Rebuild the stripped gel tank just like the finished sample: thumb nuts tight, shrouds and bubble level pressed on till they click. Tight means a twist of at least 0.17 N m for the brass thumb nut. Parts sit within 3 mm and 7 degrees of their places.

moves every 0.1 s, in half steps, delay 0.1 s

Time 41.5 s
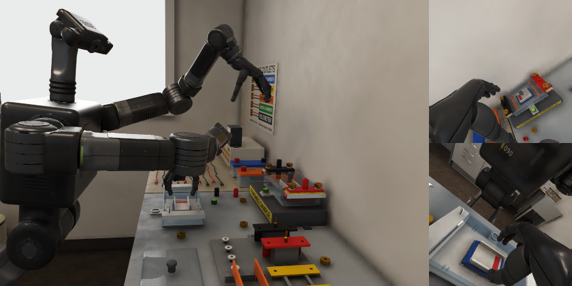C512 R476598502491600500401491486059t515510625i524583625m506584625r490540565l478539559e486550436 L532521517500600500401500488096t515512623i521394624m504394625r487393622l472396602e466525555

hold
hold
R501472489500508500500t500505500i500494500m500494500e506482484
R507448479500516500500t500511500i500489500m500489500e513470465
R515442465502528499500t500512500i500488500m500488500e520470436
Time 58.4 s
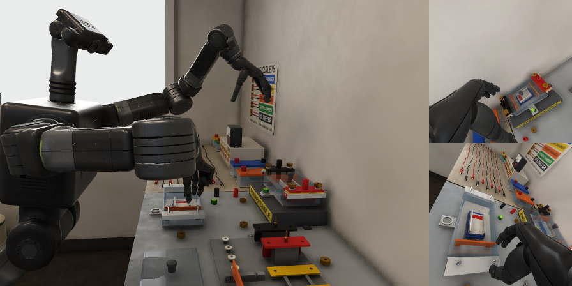C512 R488591473498600502538499592043t515518624i524575626m507576625r490541566l479539559e480533371 L532521517500600500401500488096t515512623i521394624m504394625r487393622l472396602e466525555

R533498456498542499500
R535498455498542499500e485496477
R534498458498542499500e488494478
R535498455500544500500e486496481
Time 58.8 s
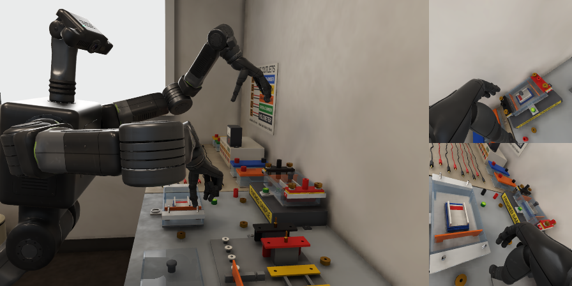C512 R495591465499600502563499578043t515518624i524575626m507576625r490541566l479539559e477534366 L532521517500600500401500488096t515512623i521394624m504394625r487393622l472396602e466525555

R533498456500544500500
R535496455499544498500
R534498458498544499500
R534498458498542501500
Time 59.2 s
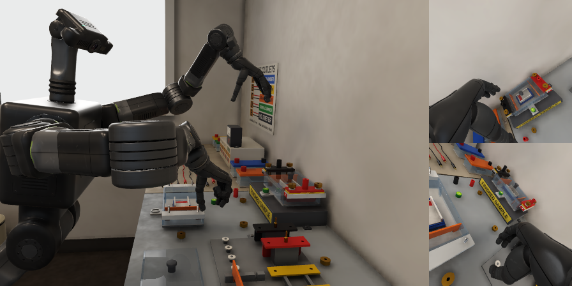C512 R502591456499600503583499556043t515518624i524575626m507576625r490541566l479539559e475533362 L532521517500600500401500488096t515512623i521394624m504394625r487393622l472396602e466525555

R534498458500542500500
R535498455500542500500
R533498456499544498500
R534498458498544499500e501492502
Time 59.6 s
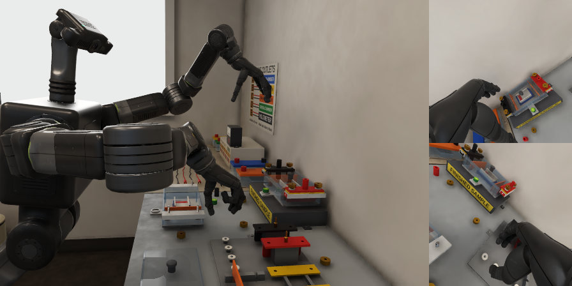C512 R509591447500600503595499530043t515518624i524575626m507576625r490541566l479539559e474534360 L532521517500600500401500488096t515512623i521394624m504394625r487393622l472396602e466525555

R534498458498544501500
R534498458498542501500
R533500456498542501500
R535498455499544498500
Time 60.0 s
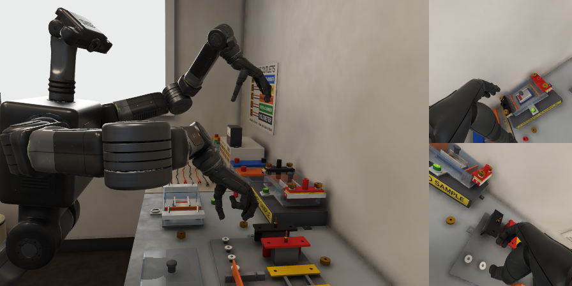C512 R516591439500600502600500502043t515518624i524575626m507576625r490541566l479539559e473533360 L532521517500600500401500488096t515512623i521394624m504394625r487393622l472396602e466525555

R536496457500544500500
R534498458500544500500
R534498458498542501500
R534498458498542501500e507492511
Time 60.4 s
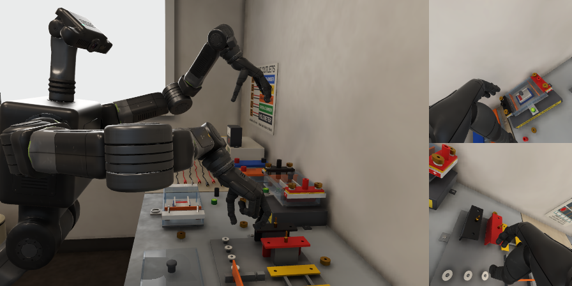C512 R523591430501600502596500473043t515518624i524575626m507576625r490541566l479539559e474534361 L532521517500600500401500488096t515512623i521394624m504394625r487393622l472396602e466525556

R534496458498542501500
R534496458500544500500
R533496456499544498500
R533498456499544498500
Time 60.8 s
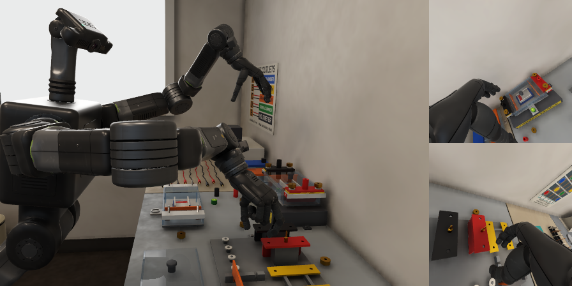C512 R530591422500600501585500447043t515518624i524575626m507576625r490541566l479539559e475533363 L532521517500600500401500488096t515512623i521394624m504394625r487393622l472396602e466525555

R534498458498542501500
R536498457498542501500
R536496457500542500500
R533498456500544500500
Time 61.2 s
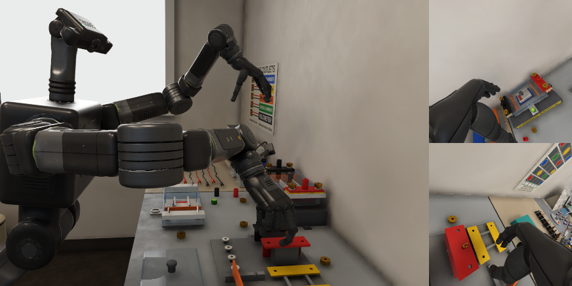C512 R537591413501600500566500425043t515518624i524575626m507576625r490541566l479539559e477534366 L532521517500600500401500488096t515512623i521394624m504394625r487393622l472396602e466525555

R533498456500544500500e515500525
R534500458498542501500
R534502458500542500500
R534520458500542500500
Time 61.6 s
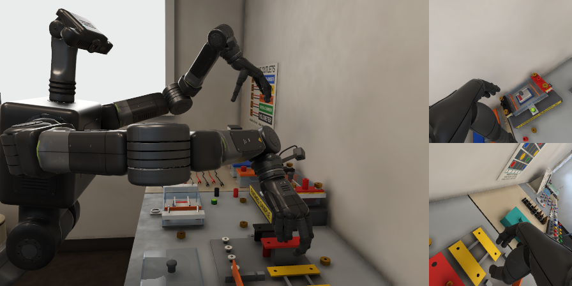C512 R544591404500600500541500409043t515518624i524575626m507576625r490541566l479539559e480535370 L532521517500600500401500488096t515512623i521394624m504394625r487393622l472396602e466525555

R530540459500540500500
R523560471498530501500
R514568482499518498500
R506562492499508498500
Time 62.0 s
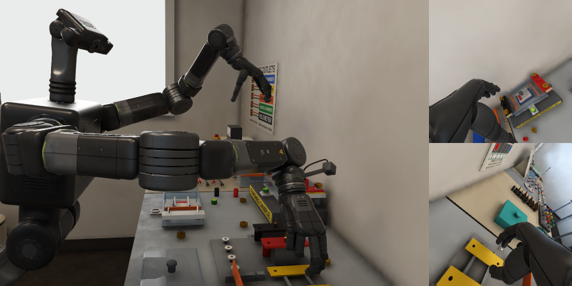C512 R550598397500600500517500401043t515518624i524575626m507576625r490541566l479539559e483539375 L532521517500600500401500488096t515512623i521394624m504394625r487393622l472396602e466525555

R499546498e505520509
R498524501
hold
R498498501
